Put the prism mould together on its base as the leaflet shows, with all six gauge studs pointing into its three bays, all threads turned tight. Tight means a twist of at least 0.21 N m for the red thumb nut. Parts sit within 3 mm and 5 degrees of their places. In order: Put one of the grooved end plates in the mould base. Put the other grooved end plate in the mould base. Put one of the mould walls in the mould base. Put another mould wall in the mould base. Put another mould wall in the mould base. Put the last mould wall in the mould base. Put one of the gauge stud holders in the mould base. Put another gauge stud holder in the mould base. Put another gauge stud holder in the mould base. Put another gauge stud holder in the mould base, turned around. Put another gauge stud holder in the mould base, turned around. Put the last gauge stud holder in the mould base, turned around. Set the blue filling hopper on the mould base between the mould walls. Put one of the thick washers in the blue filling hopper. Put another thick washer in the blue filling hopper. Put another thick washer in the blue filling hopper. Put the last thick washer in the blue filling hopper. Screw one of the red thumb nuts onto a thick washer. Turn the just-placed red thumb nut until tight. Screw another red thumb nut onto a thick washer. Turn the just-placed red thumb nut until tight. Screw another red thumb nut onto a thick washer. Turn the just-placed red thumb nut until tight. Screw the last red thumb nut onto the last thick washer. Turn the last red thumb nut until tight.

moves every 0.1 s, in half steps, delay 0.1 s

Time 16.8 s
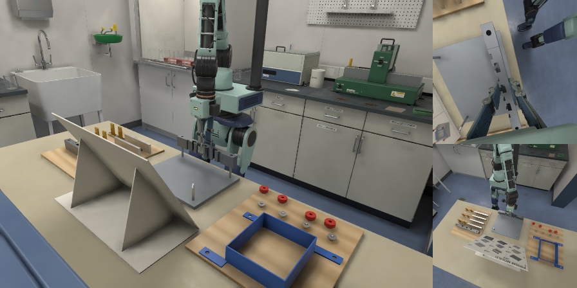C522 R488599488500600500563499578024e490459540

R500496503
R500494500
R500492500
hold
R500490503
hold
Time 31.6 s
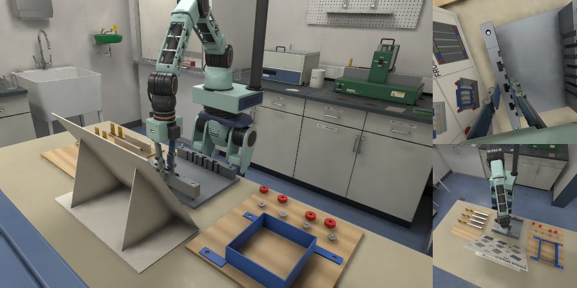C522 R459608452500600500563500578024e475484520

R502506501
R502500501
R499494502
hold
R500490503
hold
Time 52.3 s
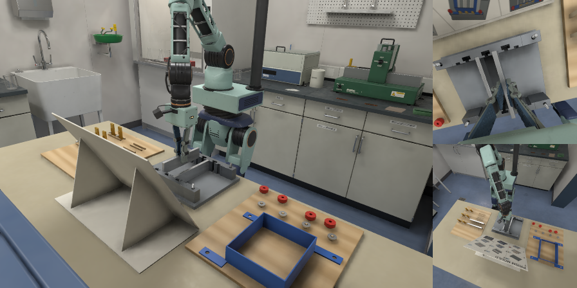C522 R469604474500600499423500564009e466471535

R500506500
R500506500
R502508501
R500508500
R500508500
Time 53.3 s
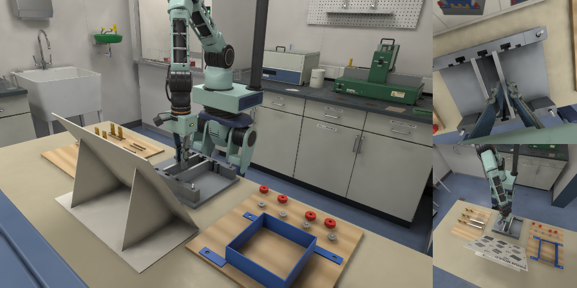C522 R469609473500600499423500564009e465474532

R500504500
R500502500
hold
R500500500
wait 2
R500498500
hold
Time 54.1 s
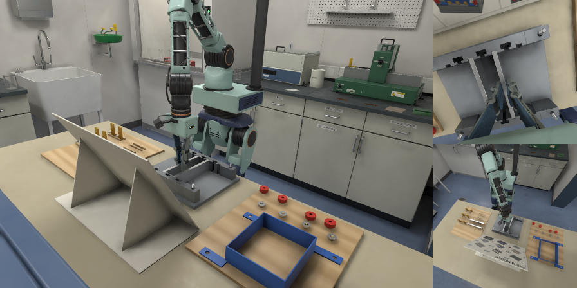C522 R469611473500600499423500564009e466474531

hold
hold
R500496500
hold
hold
hold
R500500500500500500514
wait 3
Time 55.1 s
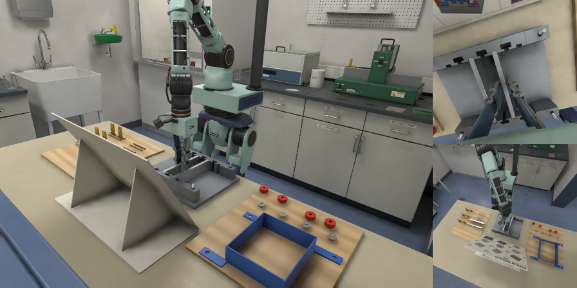C522 R469611473500600499423500564024e466474531

hold
hold
R502480501
R495456503500496500500
R471440515500482500500
R441440529500464500500
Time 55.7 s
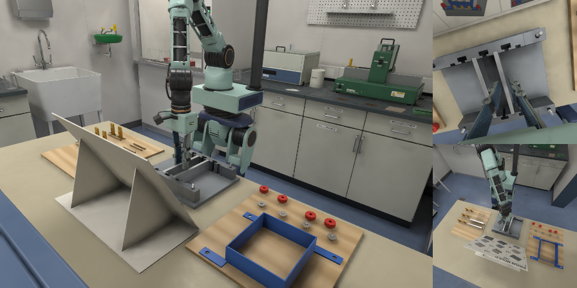C522 R466603475499600499419500559024e465470537

R411460540501444498500
R394488551501430498500
R385502555500426500500
R385502555500424500500e424516562
R387500553502424501500
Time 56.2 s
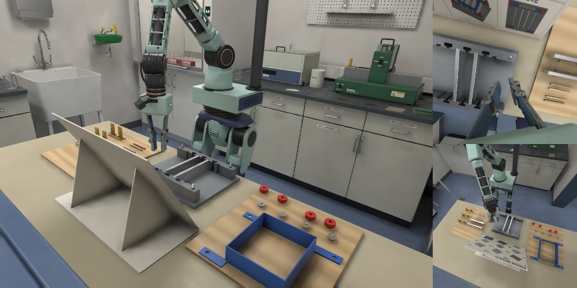C522 R441598487500600499400500507024e447469554

R383502555502426501500
R388502552500426500500
R391500552500428500500
R407504545500440500500
R425508533500452503500
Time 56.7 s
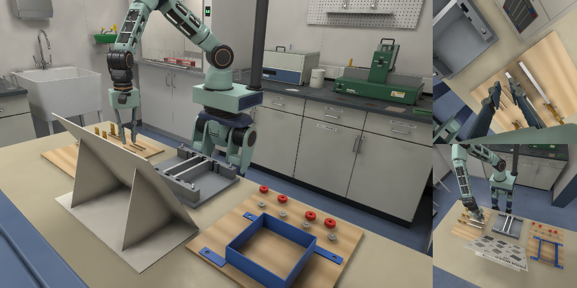C522 R410598502501600499419500441024e431476570

R451512521500466503500
R469516515502478501500e479522516
R484516507500488500500
R493512502
R499506502
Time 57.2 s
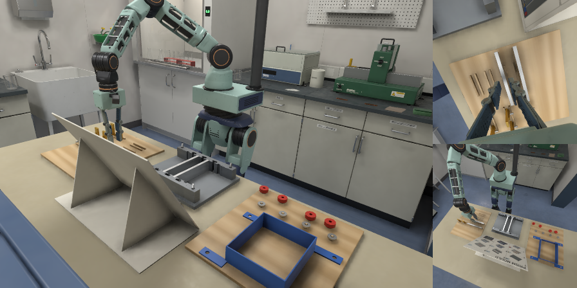C522 R400601507501600500436500423024e426482574

hold
R500500500
hold
hold
R503512500502498501500
R504526498
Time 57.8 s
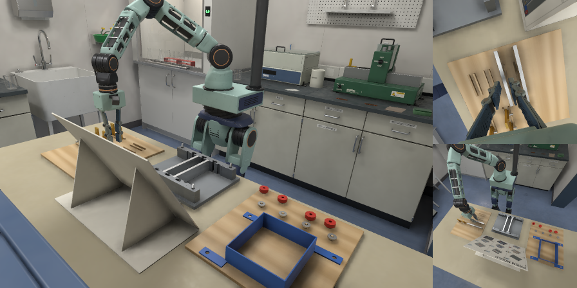C522 R400602507500600500436500423024e426482573

R504532498
R502532501
R502528501
R500520500
R500512500
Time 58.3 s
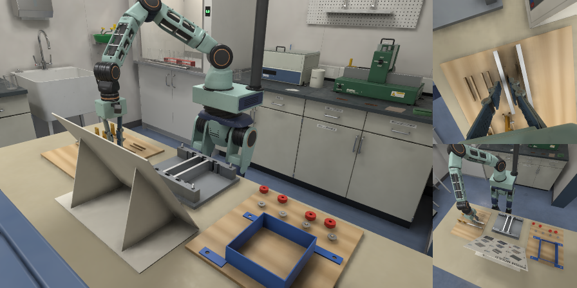C522 R400611507500600500436500423024e424486571

R500508500
hold
hold
hold
R500500500500500500476
hold
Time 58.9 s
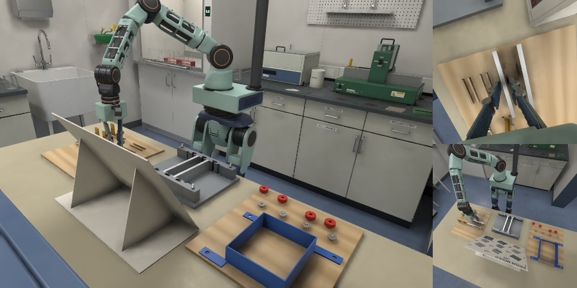C522 R400612507500600500436500423023e424486570

hold
hold
hold
hold
R500488500
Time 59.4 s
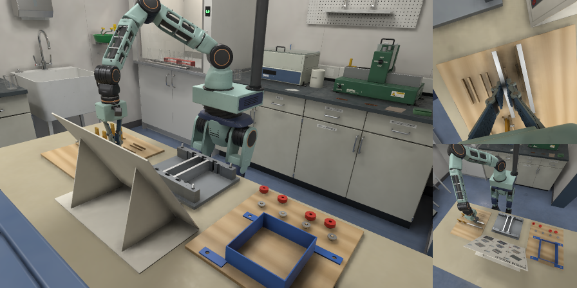C522 R400612507500600500437500423010e424486570

R500470500
R500448500499500502500
R500432500
R505426497500504500500
R518428491500514500500
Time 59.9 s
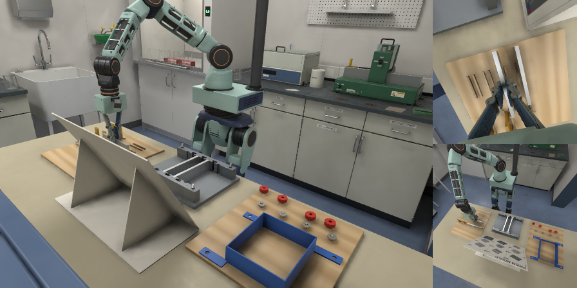C522 R400600507499600500436499423009e428478574

R541444482500530500500
R569466472500552500500e539466475
R586486463500566500500
R592496460500568500500
R593496461500570500500
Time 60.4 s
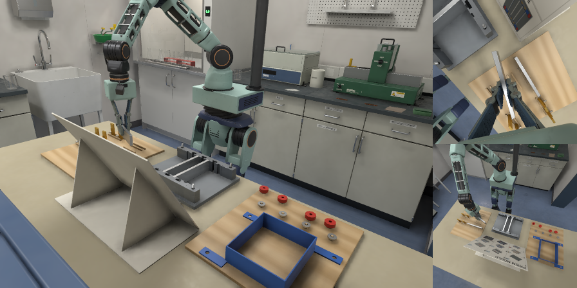C522 R419591498499600500407499463010e440469566

R593496461500572500500
R592496463498570499500
R591496464498570499500
R590496461498570499500
R589496463501568498500
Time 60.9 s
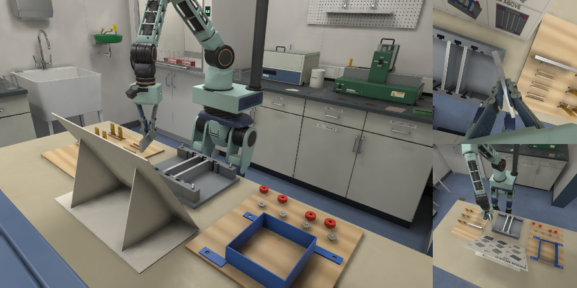C522 R442591489499600499403499524009e455463554

R577504468500558500500
R560518475500546500500e527506465
R539526485498530499500
R518528491498516499500
R507522498
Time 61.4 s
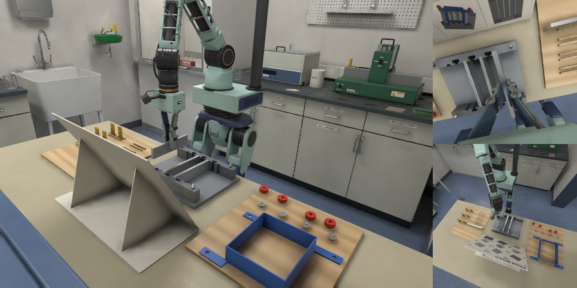C522 R459595481499600500422500563009e462465544

R503514500
R499506502
R499500502
hold
hold
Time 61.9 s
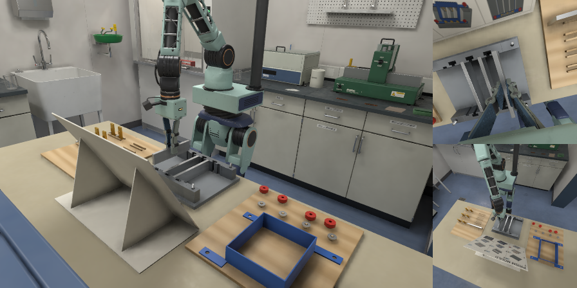C522 R459599481500600499423500563009e462466543

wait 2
R500498500
R500502500498500499500
R499504502
R499506502
R500508500
R500508500498500499500
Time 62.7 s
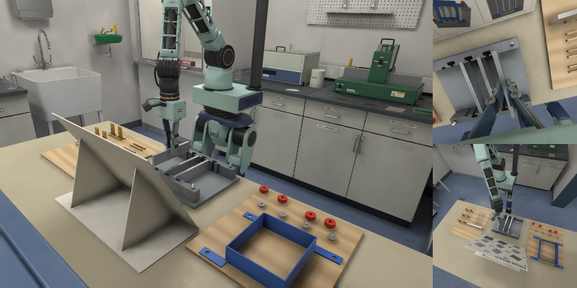C522 R459601481500600499423501563009e461467542

R500508500
R500510500
R500508500
R500506500
R500508500
